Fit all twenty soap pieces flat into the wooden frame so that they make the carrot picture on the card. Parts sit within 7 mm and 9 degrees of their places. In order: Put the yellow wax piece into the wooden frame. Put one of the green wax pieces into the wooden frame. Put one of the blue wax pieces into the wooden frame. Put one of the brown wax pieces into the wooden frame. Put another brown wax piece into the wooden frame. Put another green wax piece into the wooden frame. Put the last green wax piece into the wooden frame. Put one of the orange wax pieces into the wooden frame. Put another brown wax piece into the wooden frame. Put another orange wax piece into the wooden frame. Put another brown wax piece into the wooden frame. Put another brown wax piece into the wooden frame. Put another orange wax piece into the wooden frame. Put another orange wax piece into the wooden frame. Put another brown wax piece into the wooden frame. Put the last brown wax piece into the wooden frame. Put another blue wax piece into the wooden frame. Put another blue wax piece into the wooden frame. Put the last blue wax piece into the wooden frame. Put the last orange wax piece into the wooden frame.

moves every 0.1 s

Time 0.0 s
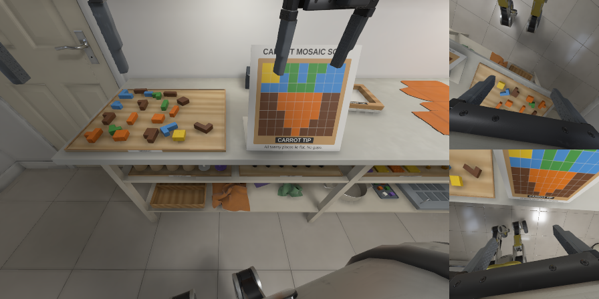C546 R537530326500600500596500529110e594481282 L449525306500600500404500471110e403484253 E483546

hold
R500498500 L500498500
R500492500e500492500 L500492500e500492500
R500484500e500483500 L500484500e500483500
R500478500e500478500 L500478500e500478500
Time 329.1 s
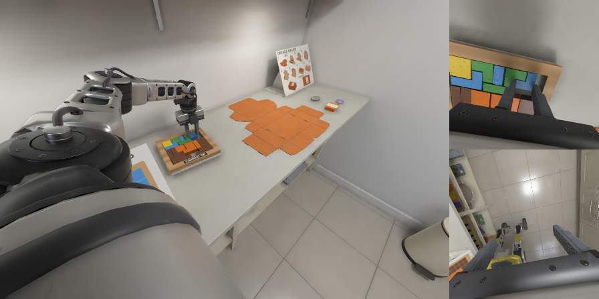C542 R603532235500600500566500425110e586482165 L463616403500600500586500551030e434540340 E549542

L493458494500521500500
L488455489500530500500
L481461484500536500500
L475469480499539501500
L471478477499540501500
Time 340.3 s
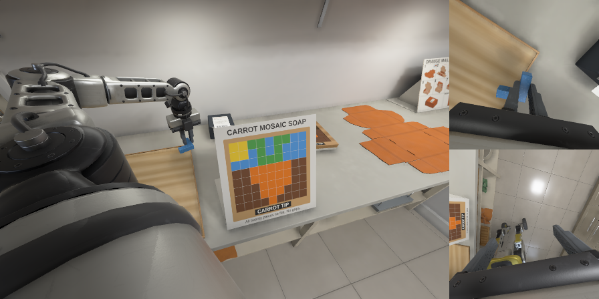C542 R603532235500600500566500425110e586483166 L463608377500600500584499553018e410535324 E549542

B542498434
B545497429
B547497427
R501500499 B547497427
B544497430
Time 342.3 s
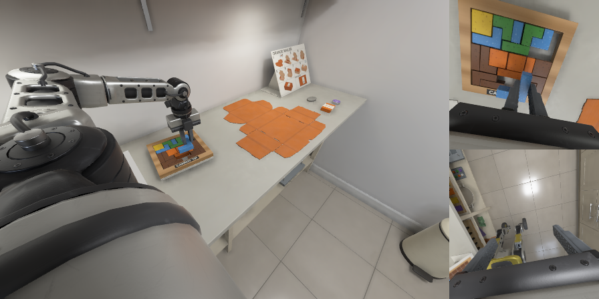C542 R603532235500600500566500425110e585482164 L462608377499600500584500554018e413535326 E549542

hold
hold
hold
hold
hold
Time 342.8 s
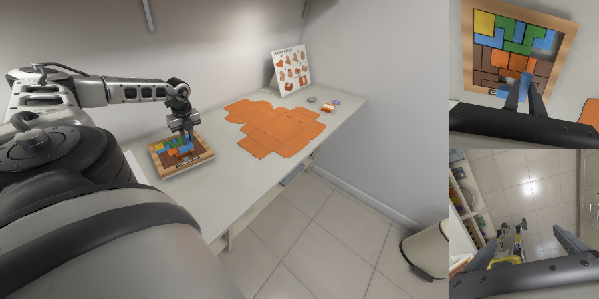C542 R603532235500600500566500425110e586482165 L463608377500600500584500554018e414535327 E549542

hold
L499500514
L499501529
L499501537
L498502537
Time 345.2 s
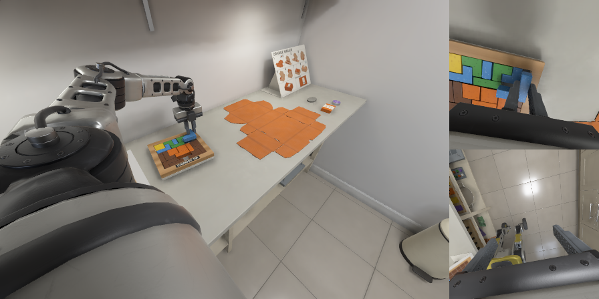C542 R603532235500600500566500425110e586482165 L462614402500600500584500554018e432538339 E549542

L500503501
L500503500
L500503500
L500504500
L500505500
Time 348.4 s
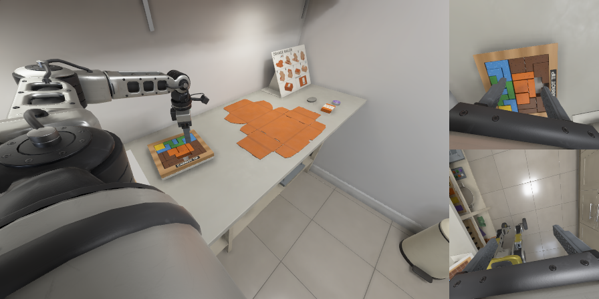C542 R603532235500600500566500425110e586482165 L462604382500600501513501401070e415534328 E549542

L501495486499527500500
L501496492500515500500
hold
hold
hold
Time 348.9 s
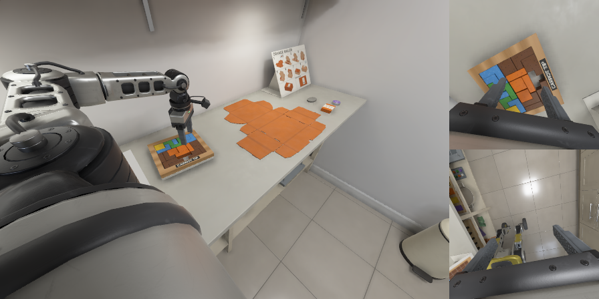C542 R603532235500600500566500425110e586482165 L463602378500600501487501401070e413535326 E549542

B495500500
B484500500
L499500499 B468500500
B455500500
B447500501
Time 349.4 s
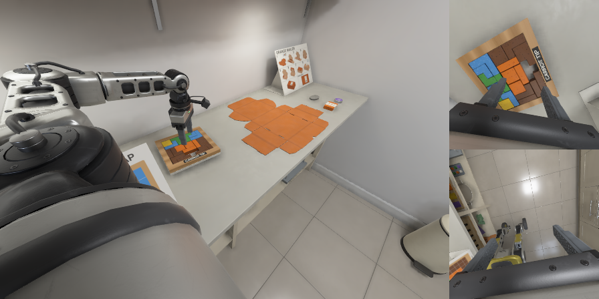C542 R603532235500600500566500425110e586482165 L463602377500600500488500401070e413535326 E549542

B447500501
B452500500
B463500500
B479500500
B493500502
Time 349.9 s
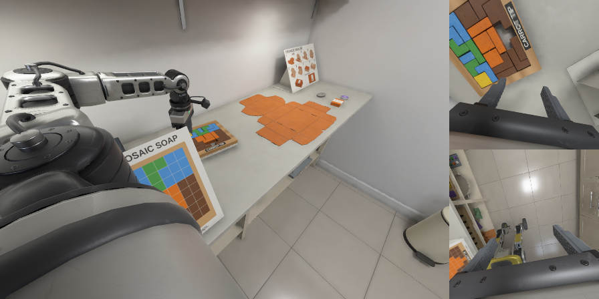C542 R603532235500600501566500425110e587483166 L463602378500600501488501401070e414535327 E549542

B496500509
B490500519
R498499499 L497499499 B480499530
B472499541
B466499550
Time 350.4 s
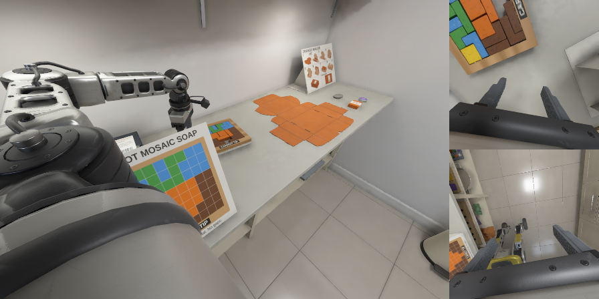C542 R603532235500600500566500425110e586482165 L462602378500600501488501401070e413535326 E549542

R500500501 L499500500 B462498558
B458497565
B454497571
B451497575
R499500500 L499500499 B449497577
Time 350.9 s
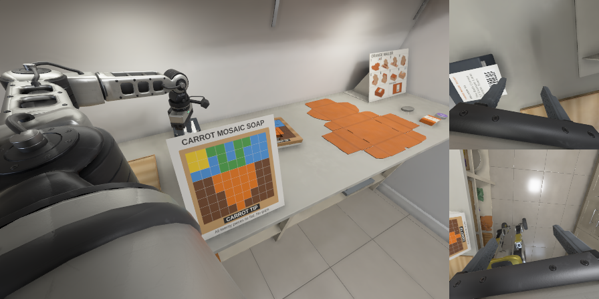C542 R603532235500600500566500425110e586482165 L462602378500600501488501401070e413535326 E549542

B448496579
B448496579
B449496578
B452497574
B455497569
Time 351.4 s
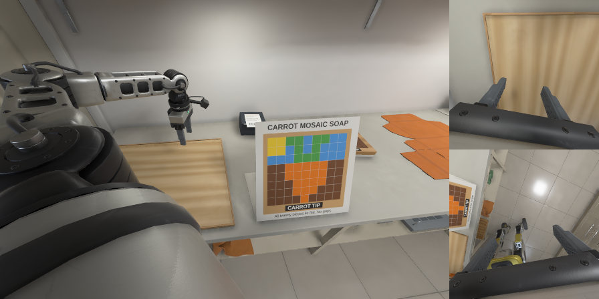C542 R603532236500600500566500425110e586482166 L462602377500600501488501401070e413535326 E549542

B459497563
R501500499 B463498556
L502500500 B469499548
B475499539
B482499529
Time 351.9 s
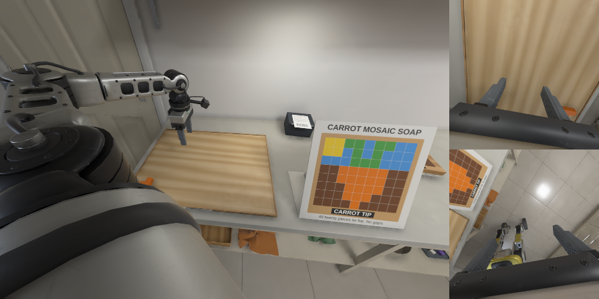C542 R603532235500600500566500425110e586482165 L463602377500600501488501401070e413535326 E549542

B489500518
R501501499 L502500501
hold
hold
hold
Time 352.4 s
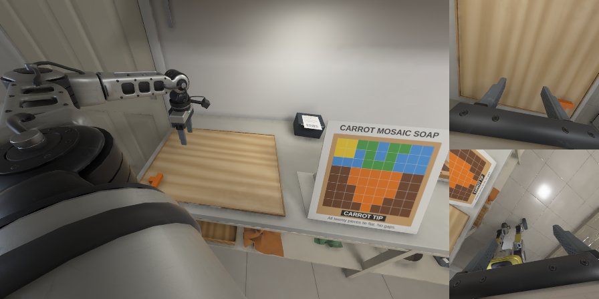C542 R603532235500600500566500425110e586482165 L463602378500600501488501401070e413535326 E549542

hold
hold
hold
L491503486
L481507470
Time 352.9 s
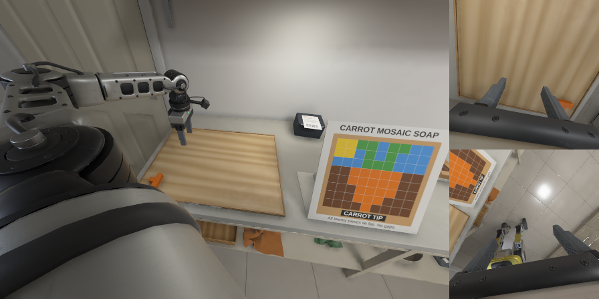C542 R603532235500600500566500425110e586482165 L461603375500600501488501401070e411535324 E549542

L471510456
L466512448e467497454
L464514445500501500500e469497447
L466516447e474495446
L473518457e484493459
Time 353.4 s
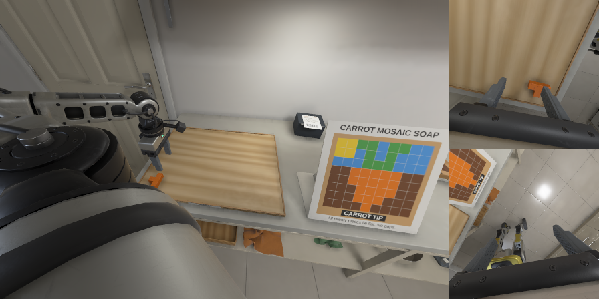C542 R603532235500600500566500425110e586482165 L444610349500600501487501401070e395533299 E549542

L481519470e492496474
L490513484
hold
hold
hold
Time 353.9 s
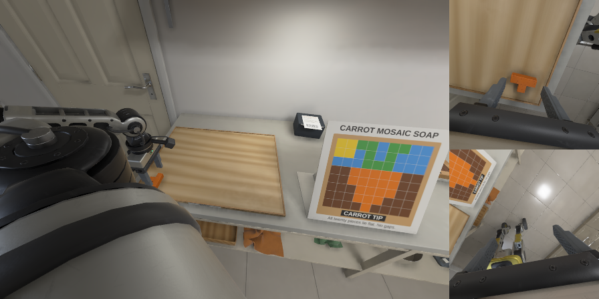C542 R603532235500600500566500425110e586483165 L439615340500600501487501401070e393532292 E549542

hold
hold
L501501501
L501501502
L500500501
hold
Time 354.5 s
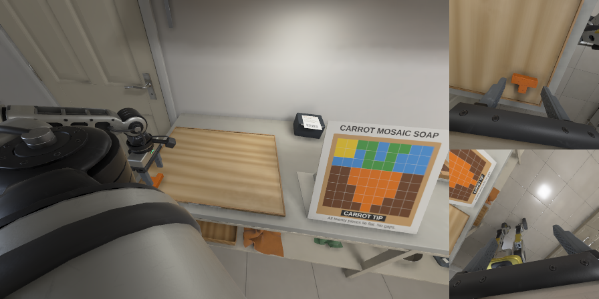C542 R603532235500600500566500425110e586482165 L439615341500600501487501401070e393532292 E549542

hold
L499508500
L498516499500501500500
L498517500
L499514500
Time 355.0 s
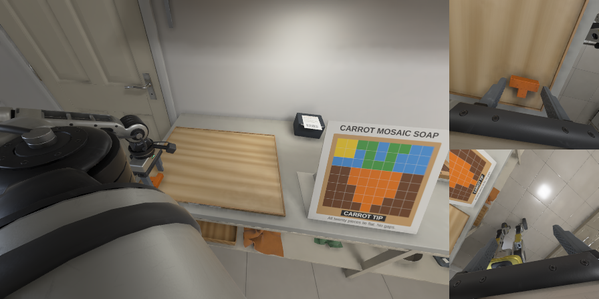C542 R603532235500600500566500425110e586482165 L438621341500600501486501401070e394532294 E549542

L500508500
hold
L500500500
hold
L500500500500500500460
L500500500500500500460
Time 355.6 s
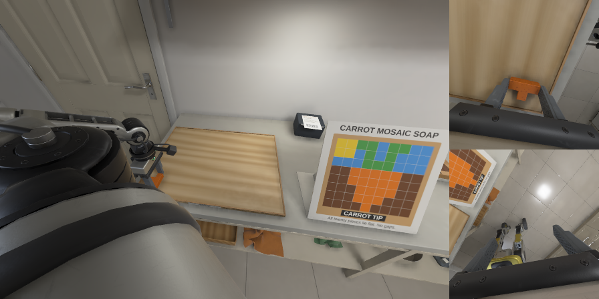C542 R603532235500600500566500425110e586482165 L438622341500600501486501401058e394532295 E549542

L500500500500500500460
L500500500500500500490
L500500500500500500490
L500500500500500500490
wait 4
L500485501500497500500e498502492
L502470503500491500500
L508469511500478500500
L513476519499465500500
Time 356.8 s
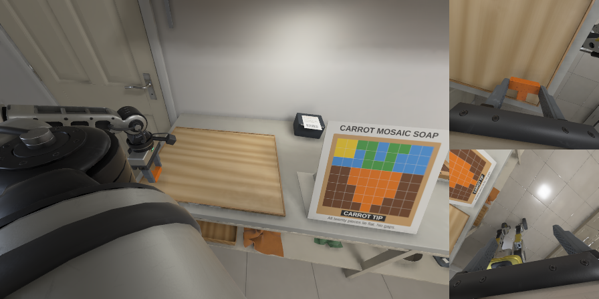C542 R603532235500600500566500425110e586483165 L440613343500600501503501400058e393532293 E549542

L516485525500459499500e507508522
L516491525500457500500e509509524
L516495524500456500500e510506525
L515498523501456500500e511503524
L515499522501457500500e512502523
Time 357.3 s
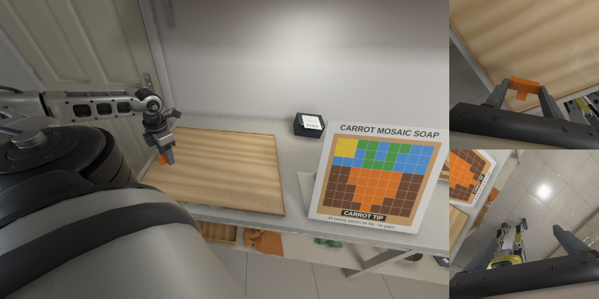C542 R603532235500600500566500425110e586482165 L448608356499600500574501432058e398535306 E549542

L515499522501457499500e513503522
L515500523500456499500e514501523
L515501524500456500500e516502523
L517500526500457500500
L518500527501458500500
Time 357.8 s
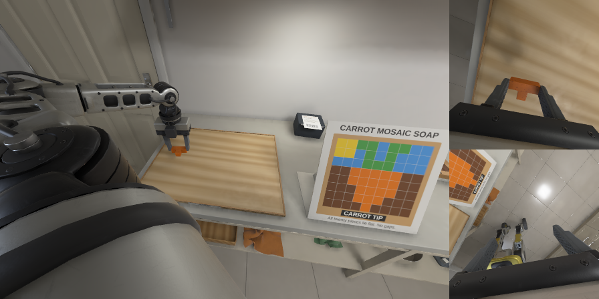C542 R603532235500600500566500425110e586482165 L457608369500600500600500507058e407536319 E549542

L517500525501465500500
L515500522501474500500
L509500513500486500500
L502500504500495500500
hold
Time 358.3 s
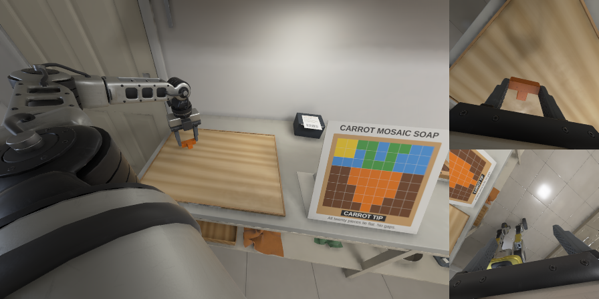C542 R603532235500600500566500425110e586482165 L463608378499600500589500546058e414536327 E549542

L500500500
B501500499
B504500494
B511500484
B519500472
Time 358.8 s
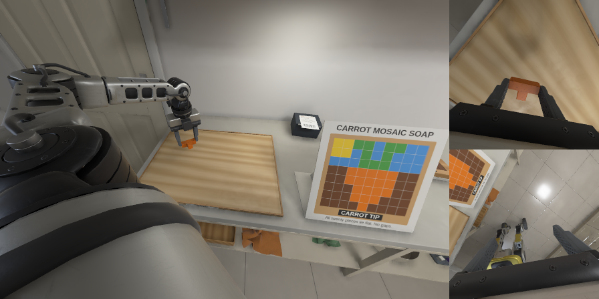C542 R603532235500600500566500425110e587483165 L463608378500600501589500546058e415536327 E549542

R502501500 L502500501 B527499460
B533498450
L502500500 B539498441
B544498434
L501500500 B547497429
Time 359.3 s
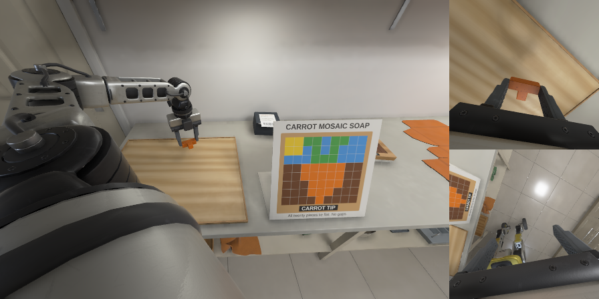C542 R603532235500600500566500425110e586483165 L463608378500600501589500546058e415536327 E549542

B550496425
B551496422
R501500499 L501499500 B552496422
R500500499 B550496424
B548497427
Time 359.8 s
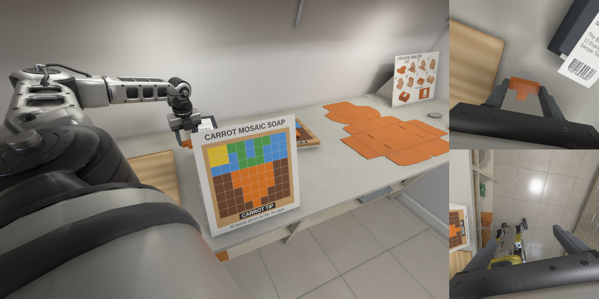C542 R603532235500600500566500425110e586483164 L463608378499600500589501546058e414536327 E549542

B544497432
B540498439
B535498448
R499500500 L499500499 B528499458
B521499468
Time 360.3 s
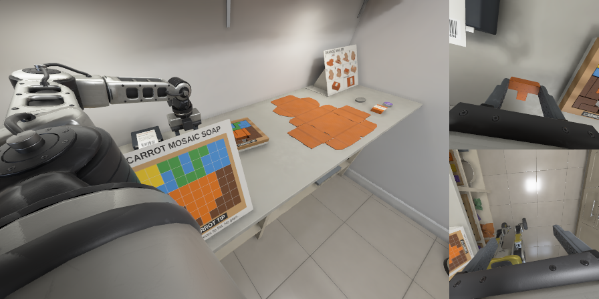C542 R603532235500600500566500425110e586483164 L463608378499600500589501546058e414536327 E549542

R499499500 L498500499 B513500479
R499499500 B506500491
L497499500500500499500
hold
hold
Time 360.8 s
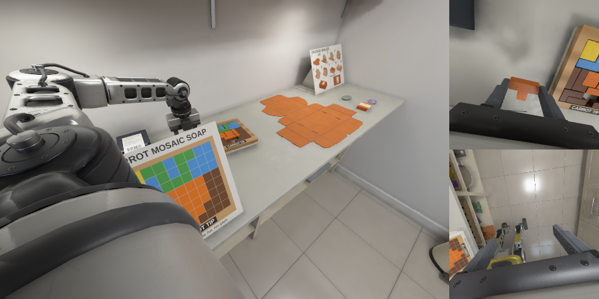C542 R603532235500600500566500425110e586483165 L462608378500600501589500546058e414536327 E549542

L501500500
hold
hold
hold
L515500506
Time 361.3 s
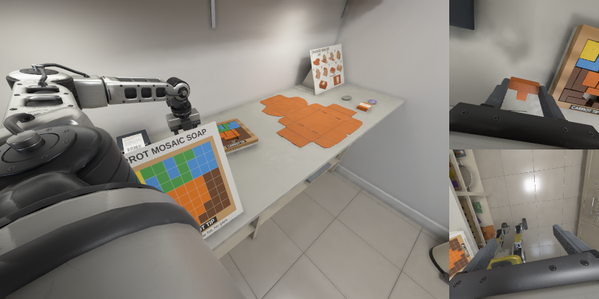C542 R603532235500600500566500425110e586483165 L463608378500600501589500546058e414536327 E549542

L531499513
L545499519
L552499522
L553499522500501500500
L549499520
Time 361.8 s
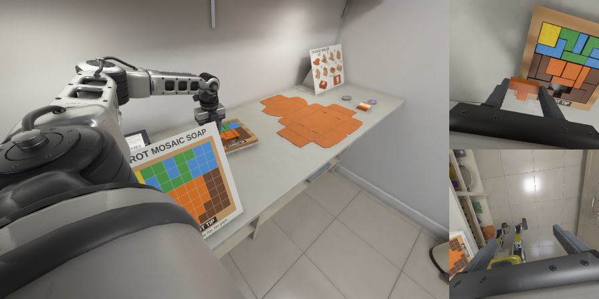C542 R603532235500600500566500425110e586483165 L488608388500600500589501545058e434536340 E549542

L543499518
L537501516e541499513
L532503513
L527504512
L519508508501501500500
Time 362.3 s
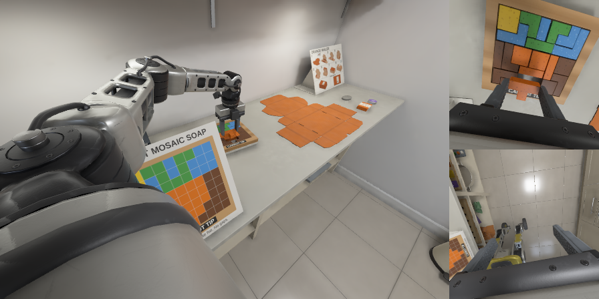C542 R603532235500600500566500425110e586482165 L506609396500600500589500545058e455536347 E549542

L512510505
L505511503
L502509501
L500506500
hold
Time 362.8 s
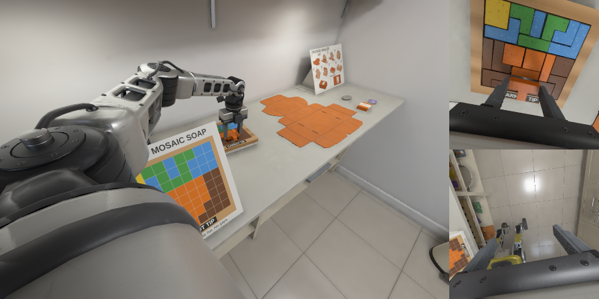C542 R603532235500600500566500425110e586483165 L509614397500600501589500545058e460539347 E549542

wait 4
L499499499
hold
hold
hold
L500501501
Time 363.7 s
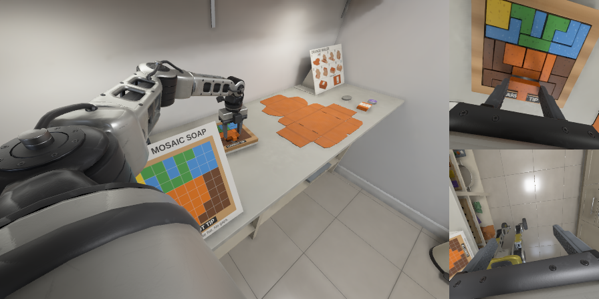C542 R603532235500600500566500425110e586483165 L508613397500600501589500545058e460539347 E549542

L501504501
L501505500500499500500
L501503500
L500502500
L500503500
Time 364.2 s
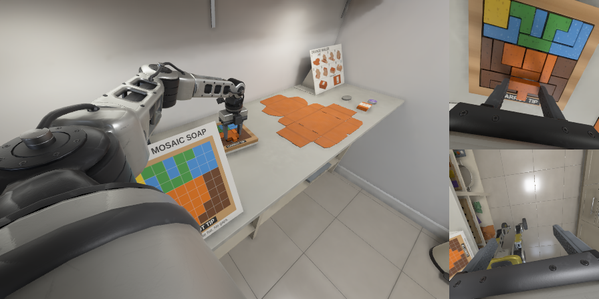C542 R603532235500600500566500425110e586483165 L509615397500600501589500545058e461539347 E549542

L500505500
L500505500
L500505500
L500505500
L500506500
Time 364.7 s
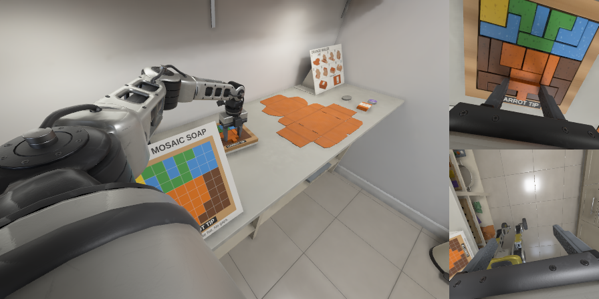C542 R603532235500600500566500425110e586483165 L509618397500600501589500545058e461541347 E549542

hold
L500502500
hold
hold
L500500500500500500510
L500500500500500500506
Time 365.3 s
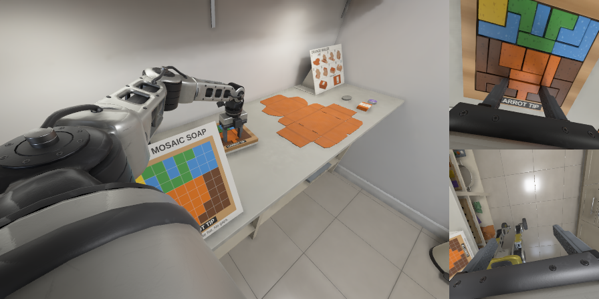C542 R603532235500600500566500425110e586483165 L509619397500600501589500545068e462541347 E549542

hold
hold
hold
hold
L500487500500500500526
L499471501
